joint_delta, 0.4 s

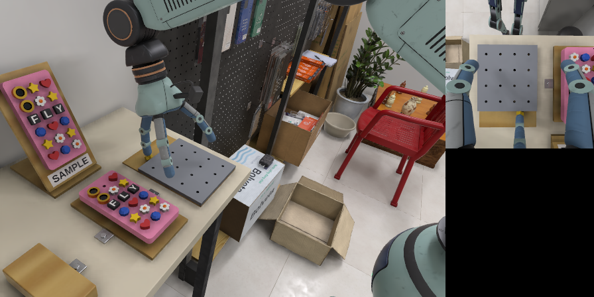R joints -25 50 65 1 83 -52, 463 239 65, -41 -12 -90, 17 96 -20, 142, tips 0 -82 147, 71 41 147, -71 41 146. Torso joints 277. Base. Camera 71 549 464, 52 -60 -60, -67 -73 15

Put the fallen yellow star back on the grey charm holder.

R501501491500509499499t500500500i499499500m500500500 B500500500
